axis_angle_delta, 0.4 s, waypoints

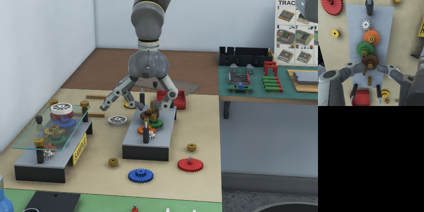R 584 206 87, 0 0 -100, 100 2 0, 28, tips 0 -27 158, 30 125 157, 0 24 161, -30 125 157. Base. Camera 400 1452 603, 11 -92 -37, -99 -13 1

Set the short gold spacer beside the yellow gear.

position: 0.0 -0.1 -0.2; gripper: 1.8; thumb: 0.0 0.5 -0.1; index: 0.0 -0.1 0.1; middle: 0.0 -0.6 -0.1; ring: 0.0 -0.1 0.0
base: 0.1 0.0 0.0
